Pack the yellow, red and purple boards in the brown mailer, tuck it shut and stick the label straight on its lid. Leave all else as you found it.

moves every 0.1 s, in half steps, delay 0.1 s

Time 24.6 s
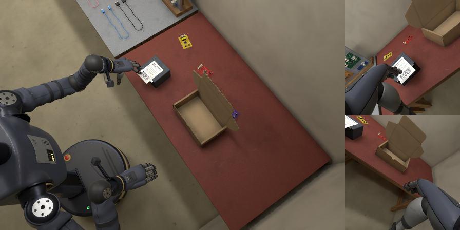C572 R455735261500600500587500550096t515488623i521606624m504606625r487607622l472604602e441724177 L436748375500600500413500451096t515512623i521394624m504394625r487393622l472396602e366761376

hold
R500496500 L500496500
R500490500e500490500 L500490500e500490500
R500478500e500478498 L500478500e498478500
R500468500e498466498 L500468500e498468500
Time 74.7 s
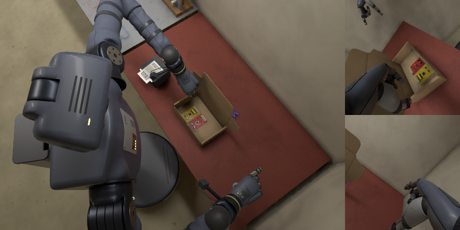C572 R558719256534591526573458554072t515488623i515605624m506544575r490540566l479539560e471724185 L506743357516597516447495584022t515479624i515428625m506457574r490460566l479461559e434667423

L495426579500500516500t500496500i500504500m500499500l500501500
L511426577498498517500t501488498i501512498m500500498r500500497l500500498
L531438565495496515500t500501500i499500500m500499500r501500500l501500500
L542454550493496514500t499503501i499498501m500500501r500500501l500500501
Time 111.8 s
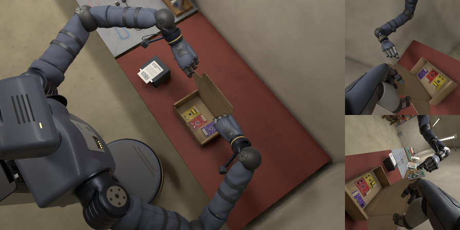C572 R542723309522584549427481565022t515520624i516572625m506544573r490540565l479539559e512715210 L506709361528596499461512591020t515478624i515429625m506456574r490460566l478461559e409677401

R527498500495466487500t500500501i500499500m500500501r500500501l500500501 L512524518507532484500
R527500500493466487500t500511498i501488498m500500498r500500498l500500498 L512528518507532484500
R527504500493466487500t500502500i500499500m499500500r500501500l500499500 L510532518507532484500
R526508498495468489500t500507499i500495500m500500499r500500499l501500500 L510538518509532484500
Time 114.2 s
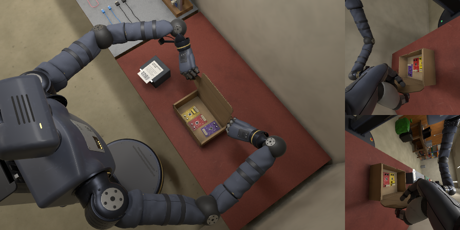C572 R555736309512584554402501520009t515530624i516565625m506543574r490540566l478539559e519710230 L514736371554584490520499598007t515469624i516438625m506457573r490460566l479461559e419694393

R499500494504506499500t500498500i500497500 L494500499499494496500i500505500
R494498493504508499500i500496500 L493500497499494496500i501507500
R490498492506508499500t500497500i500496500 L490500494499492494500i501506500
R482502492510514498500i500496500 L485500489498486490500i501506500e457506520
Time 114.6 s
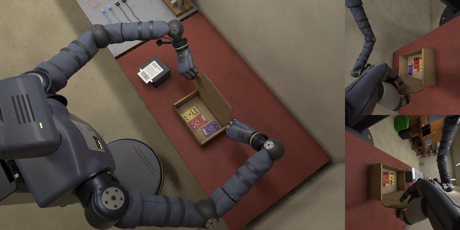C572 R555736308514582555403501524008t515529624i516561625m506543574r490540566l478539559e518711227 L513736371556582491516499599008t515474625i516443626m506457575r490460566l479461559e416695395

R473504490512522497500i500496500 L482502482499478488500t500490498i501508497m500500499
R467502491515526495500i500496500 L478502474499472484500t502478494i503518492m500500497r500500497l500500498
R466502493517530494500i500496500 L479502470500470482500t503469489i505525486
R467504499517532492500i500496500 L485502470502468481500t505471488i505524485m500500497r500500497l500500497
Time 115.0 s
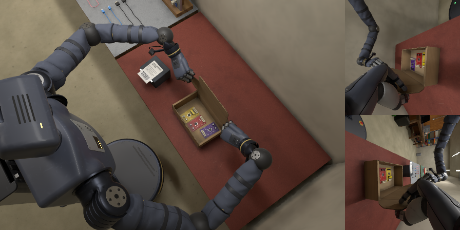C572 R550736306526576559408501540007t515528624i516556625m506543574r490540566l478539559e513716216 L509737367564577501499499600000t514468624i517452624m506457573r490460565l479461558e405697399

R468504503516532490500i500495500 L493502469502468479500t506473489i505524486m500500497r500500497
R469504509518532490500t501508498i501495498r500500499 L495504468502468479500t506477491i504519490m500500497r500500497l501499498
R470506511516532490500t502521494i503486493m500500498r500500497l501500498 L497504468504468481500t506475489i504519489m500500497r500500497l501499498
R472506514514532489500t504533488i505478487m500500497 L501502467505468485500t505472488i504520488m500500497r500500497l500499498
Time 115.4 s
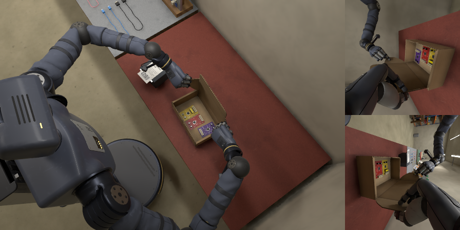C572 R544737307546567559421500561005t515527624i517551625m506543574r490540566l478539559e504721203 L508737362572567519475499597000t514466623i518455623m506457569r490460561l479460555e395698401

R475504516512532489500t503531488i504477487m500500497r500500497l501500497 L505502466505470487500m500500497l500500498
R478504519508532492500t503525490m500500497r500500497 L510502469505470487500t505473488m500500497r500499497l500500498
R478504521507532492500t504525490i504480489m500500497r500500497l501500497 L512504473506468489500
R480504523505528493500t504526489m500500497r500500497 L513504477505468493500m500499498l500499498
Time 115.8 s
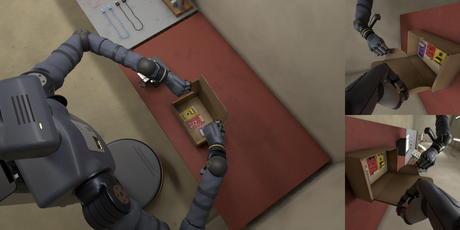C572 R540737310563559551437500578000t515534623i518546623m506544570r490540562l479539556e496726198 L508737356572559537454500589000t515466623i518454623m506456565r490459558l479460553e394706399

R484504522505526495500m500500497r500500497l500500498 L512502481503472495500
R490504519503520495500m500500497l500500498 L511502485503480495500m500499498r499499499
R490504512501514496500t503525489m500500497r500501497 L508504488503486495500
R489508505501508496500 L499508488505490497500
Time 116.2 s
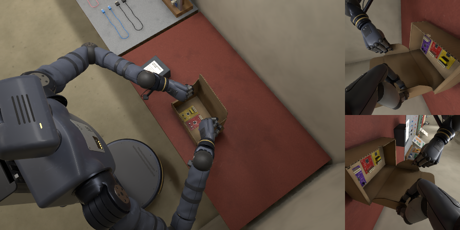C572 R537737313573555541451500587000t516535623i518547623m506544566r491540559l479539553e490734203 L510737353566555550439501580000t516465623i518453623m506455563r490459556l478459551e398718390

R485512497501506496500m500501497l500501499 L491512488505494497500t504474489r500498499
R479520490503504493500 L484518485505496495500
R477526487504500491500r499501499l500501499 L478524482508498492500
R474534485505500487500 L476532483512500489500
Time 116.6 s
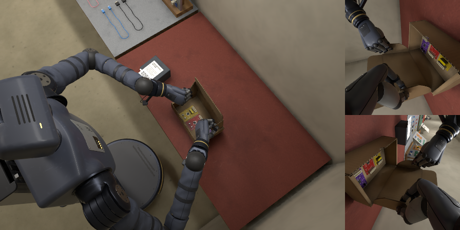C572 R534739312577550540454500589000t515536623i517547623m506545563r491541557l479540552e485737202 L508740350566551555436501577000t516465623i518453623m506455563r490457556l478459551e397724387

R474542485507500484500 L476538483512500487500
R477548487507500484500r500502499l500501499 L476544483512500487500
R481552488507500484500 L481548486513500487500
R485556489507500484500 L485550487513500487500
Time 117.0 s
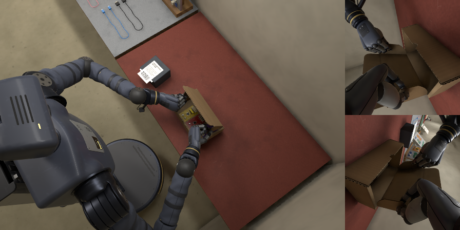C572 R528745308582538543454499589000t515536623i517547623m506545563r490542556l478541551e474739196 L503746347571539558436501577000t516465623i518453624m506455563r490457556l478459551e388732381

R486556491505500485500 L486550491513500487500e463534463
R490552492505498487500 L487546495512500489500e466526466
R494550493506496489500 L489540498510502492500
R499540494502496491500 L494532499508504492500
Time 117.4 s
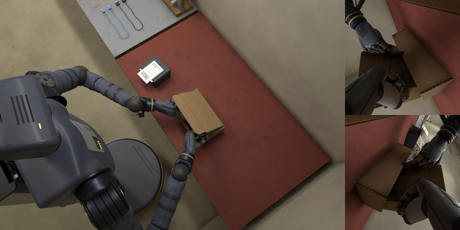C572 R525754306585526545453499588000t515536623i517547623m506545563r490543556l478541551e465739191 L499755345575527561437501577000t517465623i518453624m506455563r490457556l478459551e380739374

R501532496499496496500t504521491i503482490 L498524500507504494500t501478491i504520489
R503522497500494498500t502509497i501492496 L498514502504504499500t500490497i501508496
R505516497t500499500i500501500 L497504505500504500500t500501500i500499500
R507512496496498501500t501498500i500502500 L499502504t500502500i500498500
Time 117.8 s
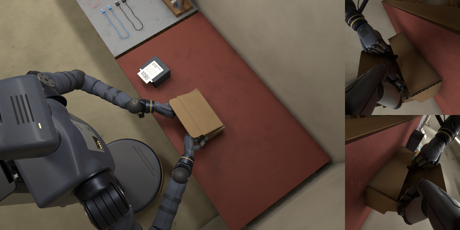C572 R525757305585521549450499587000t514535623i517548623m506545563r490543556l478541551e466737189 L499759345577522559439500579000t518466623i517452624m506455563r490457556l478459551e376741370

Rt501497500i500503500 Lt500503500i500497500
Rt501497500i500503500 Lt500503500i500496500
Rt500493501i498512501m500500503r500498504l500500502 Lt499507500i498488501m500501504r500502504l500500502
Rt500495501i498512501m500499504r500499504l500499503 Lt498504501i498487502l500501503
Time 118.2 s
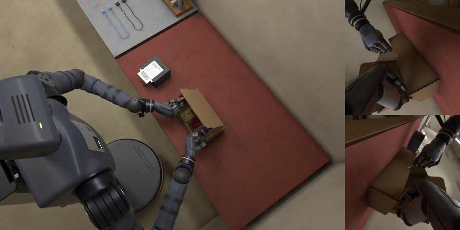C572 R526759305584522549450500586002t515531623i517552623m506545563r490543556l478541551e468736188 L499759345578522559440500580002t517470624i517449624m506455563r490457556l478459551e375741371

Rt500498501i498511501m500499508r500498507l501498506 L498500502t498501501i498489502m500501508r500502507l501502506
Rl500499504 Li499494501r500500504
Rm500501504r500500503l500500502 Lm500499504r500500504l500500503
R498500498i500501501m500500502r500500502l500500502 L498500498m500500502r500500502l500500502
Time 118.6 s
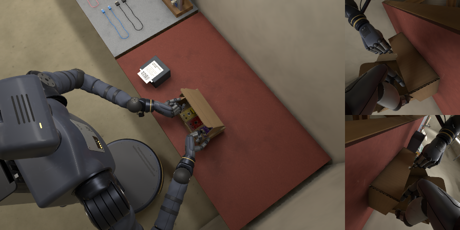C572 R526759305584522549450500586011t515528624i515564625m506543571r490541563l478540556e468736188 L498759346578522559440500580011t515472625i515436626m506457571r490459563l479461557e375741371

R481494486500496500500m500500502r500500502 L479494488500504500500m500500502r500500502l500500502
R459484470500494500500m500500502 L456484475500506500500m500500502r500500502
R442464461502492502500m500500502r500500502l501500502 L438474469497508503500m500500502
R435444465505490503500 L433468474493510504500r500501501
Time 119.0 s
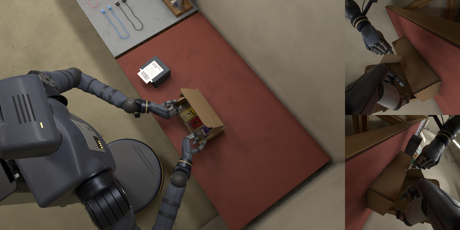C572 R520757301583523551447500585011t515528624i515565626m506544573r490541565l478539558e467733184 L492757342579523556442500582011t515472625i515435626m507456573r490459565l479461559e371740372

R454420488508488508500 L448464497481512508500
R479404515511488512500t501501501i500498500 L472462522472512512500
R497396533511488514500t501502500i500496499 L490456539467510516500
R501396541512486516500t501501500i500499500e567484516 L496452538467508517500t500502500i500498500
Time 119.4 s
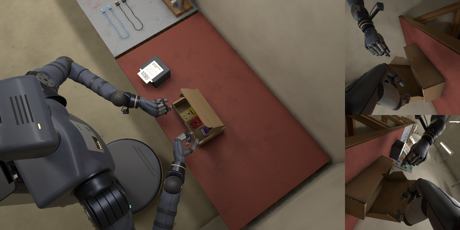C572 R512739300576524560441491580010t515529624i515564626m507543574r490541566l479539560e468724176 L483749342582536545449509585011t515472625i515435626m507457574r490460566l479460559e364731382

R501394543512486518500t500501500e575484526 L497446531467506519500
R502396547512484518500t500502500i500499500e583482535 L496444528467504519500
R507400552510482518500t500504499i500496499r500500499 L499440523465502520500
R513404559506482519500t500501500i500498500r500499500 L502438518465500520500
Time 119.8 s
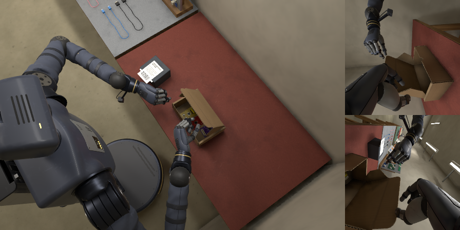C572 R512717310566528570434476572007t515531624i516563625m507543574r490541566l479539560e484721181 L482739348577556531450523583014t515474625i515433626m507457574r490460566l479460559e366713396

R522414565505480521500t500504499i501496499r500500499e593470568 L505434513467498519500
R531422567502478526500t500499501i500500501r500499500e587470577 L506432509468496521500t500501500i500498500
R536442560499480525500t500502500i500497500e571472572 L509432502468492521500t500502500
R535464550496482521500t501511497i502488496m500500498r500500498l500500498 L512432497467490519500
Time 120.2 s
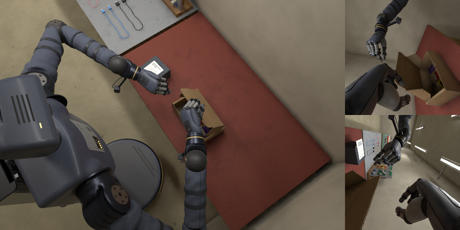C572 R516699324550537579430463561004t515533624i516560625m507543574r490540566l479539560e504715195 L483725350567573517444534575014t515474625i515432626m507457574r490460566l479460559e370697403

R533486538494486518500t500501500i500498500m499500500r500501500l500499500 L514432491467486519500
R529498528493488514500t500507498i501494498m500500499r500501499l500500499 L515432486469484519500t500501500i500498500
R539520526487488517500t499497502i499505502m500500501r500500501l500500501 L518438480471480517500t500502500e544482505
R553540527482486522500t500505498i500495498m500500499r500500499l500500499 L522444477472478512500
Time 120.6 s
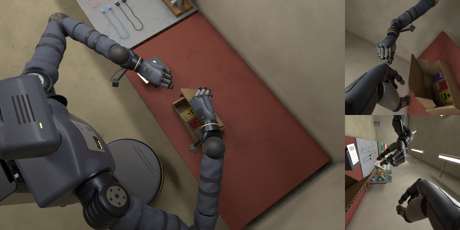C572 R523698332536546581429458556000t516539623i517553624m506543573r490541565l479539559e512713207 L485711348554584505431541560017t515476625i515431626m507457574r490460566l479460559e377690406

R560560524479486525500t499497502i499504502m500500501r500500501l500500501 L527452474474476510500t500501500
R561576515475488524500t500502500i500498500 L527460472475474509500
R559588506472492522500t500497501i500503501 L523472473481478506500
R553594499472494521500t500500501 L516482478486482503500
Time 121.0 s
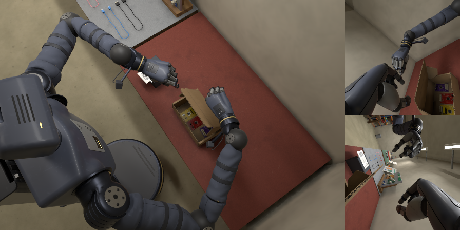C572 R535712336519565574431455557000t515538624i516554625m506543574r490540566l479539560e514715218 L490702342547588498419545538019t515477625i515430626m507457574r490460566l479460559e388689405

R546598496471496519500t500499501i500502501 L516488478486480501500
R544600494471498519500 L521488473484476500500t500502500i499498500
R541602493473500518500e506496538 L527494465481472498500
R539604491473500516500 L533498462481468496500
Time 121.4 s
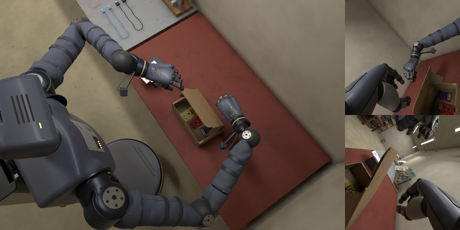C572 R544734335506580560436457564000t515537625i516556626m506543574r490541566l479539560e515716227 L494699336547588495414547519020t515478625i515429626m507457574r490460566l479460559e398693402

R535604490471502517500 L532506460482468494500
R531604491471504517500 L530514461482468492500
R525592492474504514500 L531522463483466489500
R520572496480502511500 L531526465485466487500e555552443
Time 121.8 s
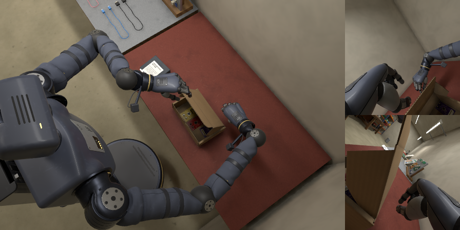C572 R551757332495590543442463573000t515538625i516556626m506543574r490541566l479539560e516715238 L501701328553585495415552492021t515479625i515428626m507457574r490460566l479460559e412702394

R511544495487502505500 L531532463485468487500e548552438
R505516497 L533536464486468485500e541554434
L531538465488470484500e533552433
L526536470488472484500e525546437
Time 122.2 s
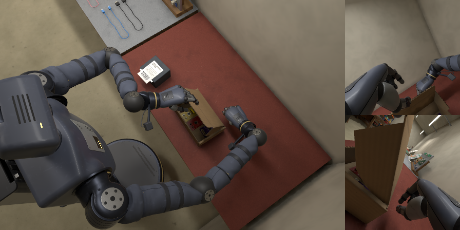C572 R553765331492593536444466576000t515538625i516556626m506543574r490541566l479539560e516714246 L509708321561579499426558466021t515479625i515428626m507457574r490460566l479460559e423713381

L516524480494480489500
L507510492
hold
hold
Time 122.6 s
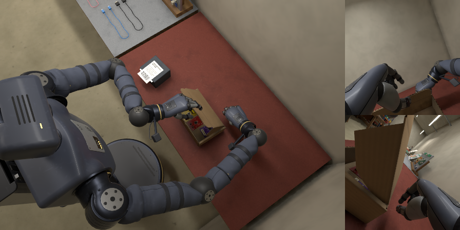C572 R553764331493593536444466576000t515538625i516556626m506543574r490541566l479539560e516714246 L512712317566575504434560456021t515479625i515428626m507457574r490460566l479460559e427720371

R498500500
hold
R494502501 L500508500500502498500t500498500i500502500
R481508506500502502500 L502528500501506494500
R469512509 L506544499503506493500t500494500i500506500
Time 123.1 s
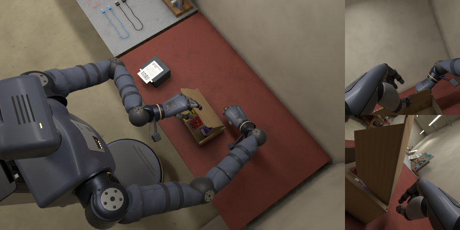C572 R552765331493593536444466576000t515538625i516556626m506543574r490541566l479539560e516715246 L512712318566575503434561456021t515479625i515428626m507457574r490460566l479460559e426720372

R467512509500504500500 L516544499503504495500i500506500
R472510504 L522532499t500495500i500507500
R479506496 L516520499t500495500i501507500e502498500
R487502495 L508508500t500495500i501507500e502496502
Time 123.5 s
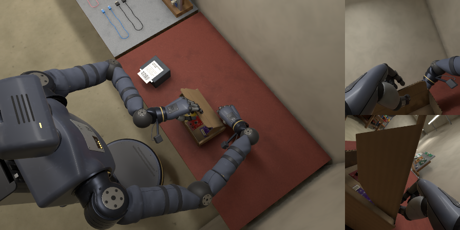C572 R546767333493593536446466577000t515538625i516556626m506543574r490541566l479539560e514719241 L515721317569572502435564459012t515473625i515435626m507457574r490460566l479460559e422724372

Lt500496500i501507500
Lt500495500i501507500
Lt500495500i501507500
Lt500495500i501506499
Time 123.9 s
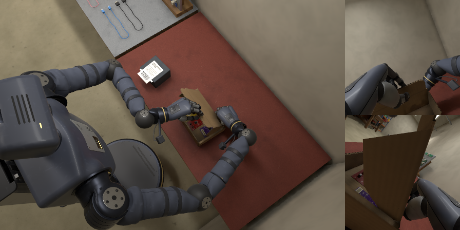C572 R544767332493593536446466577000t515538625i516556626m506543574r490541566l479539560e513719240 L516722317569572502435564459002t515467625i516443626m507457574r490460566l479460559e423723372

Lt500495500i500503499
Ri499499500 Lt500495500
Lt500497499i500503499
L498502498502500498500t501488495i503515494m500500498r500500498l500500499
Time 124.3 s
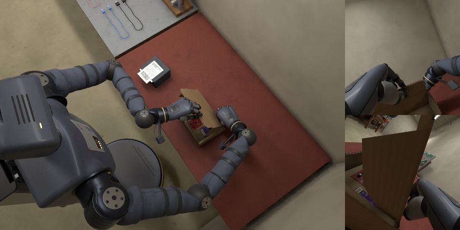C572 R544767332493593536446466577000t515537625i516556626m506543574r490541566l479539560e513719240 L516722317569572502435564459000t515462625i516446626m507457574r490460566l479460559e423723372

L495504497503500495500t502479490i505525488m500500497r500500497l500500497
L489510494506500490500t503474487i505529485m500500497l501500497
L483518489511500483500m500500497r500500497
L481524490513500477500t503475489m500500497r500500497l501499498
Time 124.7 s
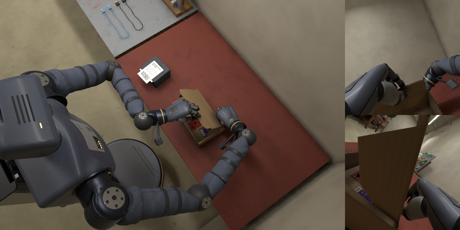C572 R544767332493593536446466577000t515537625i516555626m506543574r490541566l479539560e513719240 L515723317573568505438568461000t516460623i517449625m507457571r490460563l479460556e421724372

Ri500501500 L484528491515500474500m500500497l500500498e479520496
R500500500 L488534492517500476500m500500497r500500497l500500498e481518496
L493538495517500476500m500500497l500500498e482518494
L495540497517500476500i505527485m500500497r500499497l500499498e484516491
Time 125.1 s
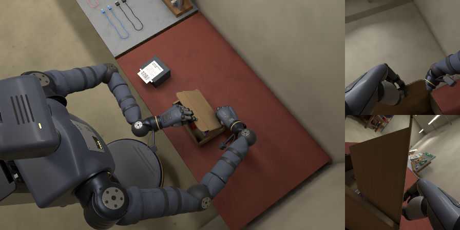C572 R544767332493593536446466577000t515537625i516556626m506543574r490541566l479539560e513720240 L511727314584553511452583470000t516460624i517448626m507456567r490460560l479460554e417729371

L500546502517498476500e490514490
L508548507517498476500i505528485m500499498l500499498
Rt501501499i500499499 L515550511515498476500t502477489m500499498r500499499
L521552514516498478500
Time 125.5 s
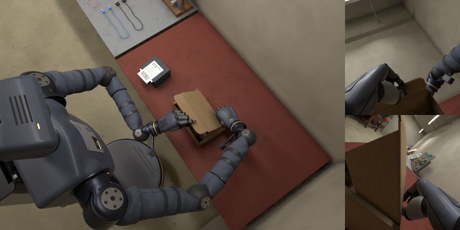C572 R545767332493593536446466577000t514537625i516557626m506543574r490541566l479539560e513719240 L510732313593533516470593480000t517455622i516444626m507456564r490459557l478459552e414732369

L526550517518498478500
Rt503500500 L531552520518498478500r499499499l500499500
Rt502501500i500499500 L536550525514500481500
Rt503505498i501495498m500500498r500500498l500500498 L536542523511500485500
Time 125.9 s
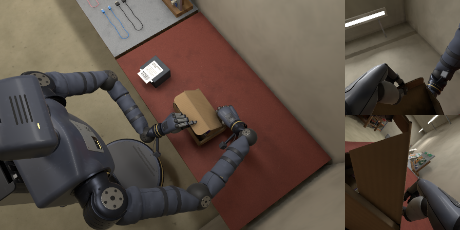C572 R545767332493593536447466578000t514539624i516556625m506543574r490541566l479539560e514719241 L512739314597513520489599492000t517455622i516442627m507455563r490458556l478458551e415734365

Rt502509497i501491497m500500497r500500497l501500497 L529528520507500492500
Rm500500497 L525526519
Rt503509497i502490496m500500497r500500497l501501497 L527524519
Ri502490496m500500497r500500497 L522524518t502486494i503523492
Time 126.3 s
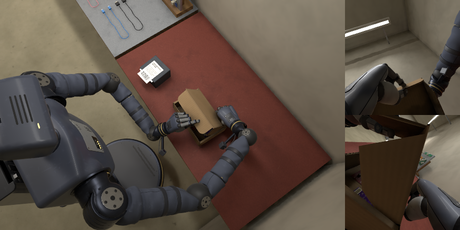C572 R545767332493593536447466578000t514543622i516554625m506544571r490540563l479539557e514719240 L515741316598502519499600497000t515457623i516440628m507455563r490458556l478458551e418734362

Rm500500497l500500498 L513522513t501498499i501505499
Rt502507498i501491497m500500497r500500497l500500498 L505520511t501501500i501501499
Rt502506498m500500497l500500498 Lt501502500i501502499
Ri501492497m500500497r500501497l500501498 L497500503498494509500t501500500i500507499
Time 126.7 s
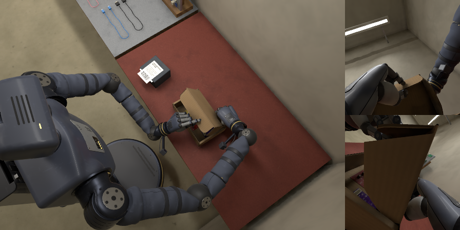C572 R545767332493593536446466577000t514543622i516553624m506544567r491540560l479540554e513719240 L516743317598504519496600497001t514459623i516432628m507455563r490458556l478458551e418734362

Rt502505499i501493498m500500497l500501498 L479484488496490511500t501501500i500506499e491502504
Rt502503499i501495498m500500497r499501498 L462468476493486516500t501508500i500501497m500500502r500501502l500501501e482508504
Rt502502500i501496499m500501498r499501499l500501499 L456454469488484521500t500518501i500492496m500503504r501503503l501502505e480512500
Rt501501500i500497499m500501500 L463448473485486526500t500508501i500501497m500501507r500502506
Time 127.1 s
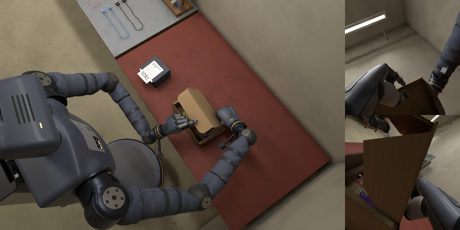C572 R545767332493593536446466577000t514542623i517553625m507544564r490541557l478541552e513719240 L510739314596514526488599493004t515464623i516433627m507456564r490458557l478458552e416735362

Rt501501500i500499500m500500502r500501501l500500501 L481448486484490528500t500511501i499496498m500500506l501503504
Rt500496501i499503501m500499511r500498509l501498508 L495454497482496531500t500509500i500496500m500499506r500501503l501502503
Ri499504501r500498509 L503456503482498531500t500512500i500490501m500499503r500500502
L505458505482500531500i500493501m500500503r500500502l500499503e513492501
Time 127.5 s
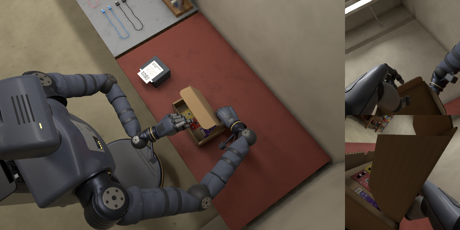C572 R544767332493593536446466577000t515540624i516555625m507543570r490540562l479540556e513719240 L507729311588537528468592479022t515479624i515427625m507457572r490461563l479462557e414737362

L509460504480500531500t500504500r500500502l500500501e520488500
L511464506480500531500t500503500i500497500r500500502l500500501
L514470507480500531500l500500501
L517476511480500531500t500502500r500499501
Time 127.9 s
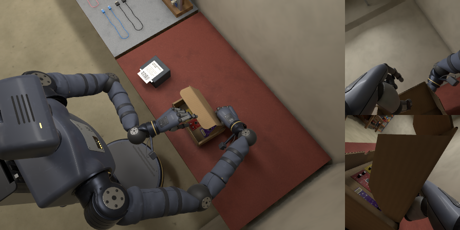C572 R544767332493593536446466577000t515538624i516557626m507544574r490540566l479540559e513719240 L508722312577560521448579467031t515485624i515421625m507457574r490461565l479462559e417735362

Ri500499500 L519482514482500531500
L524488515482500531500e531482493
L526494517480500531500e534480495
L529496518480500531500e531480491
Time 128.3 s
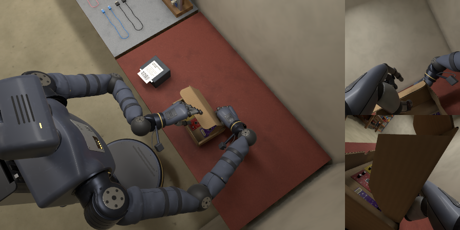C572 R544767332493593536446466577000t515538624i516557626m507544574r490540566l479540559e513719240 L512720315561578511432560458033t515486624i515420625m507457574r490460566l478461560e423732359

Ri500499499 L531498520480500531500e530480489
L531498518482500531500e531474493
L527500519482500529500e534464505
L521498514484500522500e530462514
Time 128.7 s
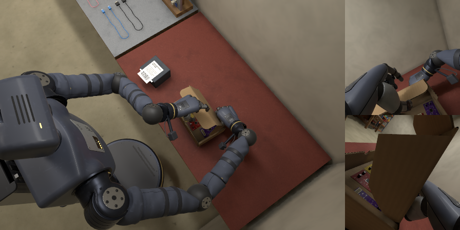C572 R544767332493593536446466577000t515538624i516556625m507544574r490540566l479540559e513719240 L518720318542591499421536451033t515486624i515420625m507457574r490460566l478461560e429727358

L510500508492500512500
hold
hold
Ri500500501 L500498500
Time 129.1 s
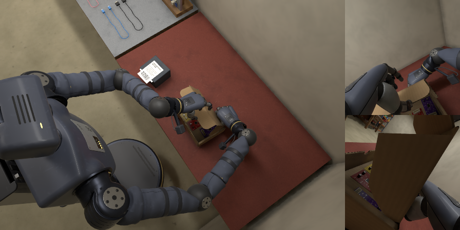C572 R544767332493593536446466577000t515538624i516556625m507544574r490540566l479540559e513720239 L520720319534594494418527449033t515486624i515420625m507457574r490460566l478461560e433722360

hold
L507500505
L521500512498500502500
L528502516499502504500e511476514
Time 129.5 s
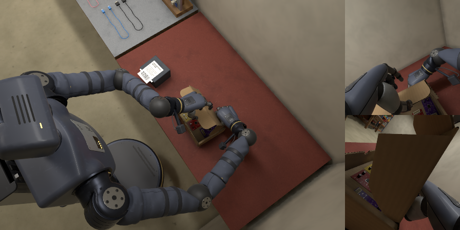C572 R544767332493593536446466577000t515538624i516556626m507544574r490540566l479540559e513720239 L521720320534594494418527449033t515487624i515420625m507457574r490460566l478461560e433722360

Ri500500499 L519510510497502507500t500499500e508474519
Rt501500500 L505524503495500507500e501490512
L491538496494500510500t501496500e490510502
L484548493494500510500e485520497
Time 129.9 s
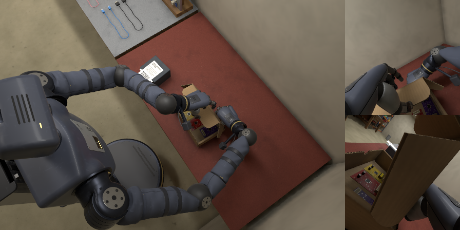C572 R544767332493593536446466577000t515538624i516556625m507544574r490540566l479540559e513719240 L523723321529595492416521449036t515489624i515420625m507457574r490460566l478461560e435718362

L484552491494500510500t501496500e483522496
L486556491494500510500e483524496
L488560492494500510500t500499500i500501500e482524494
L492564493496500509500t499496500i500509500l500500499e482522494
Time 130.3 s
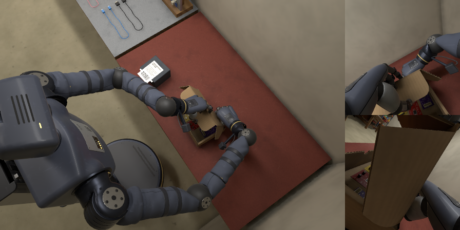C572 R544767332493593536446466577000t515538624i516556625m507544574r490540566l479540559e513719240 L520733320523596487415513448034t516484624i515414625m507457574r490460566l478461560e432723361

L495566497496500511500t500490499i501518499m500500497r500500498l501500498
L498584498496500509500t501481497i502525497m500500497r500500497l501500497
L495600497502500502500t501480496i502527496m500500497
L511506504498500502500t501483497i502523497m500500497r500500497l501500497
